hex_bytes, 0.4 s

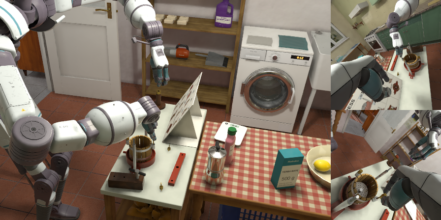R -31 905 1215, 24 97 8, -8 -6 100, 1, tips 22 42 153, 24 72 155, 9 56 81. L -15 777 1483, 0 100 0, -46 0 89, 19, tips 21 -39 153, 30 -78 155, 5 -78 155. Base. Camera 1061, 1 54 84, 100 -2 0

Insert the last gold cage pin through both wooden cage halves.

80B7FD840800800800FED800800800800800800800800800800800800800800800D79800800800800800800800800800800800800
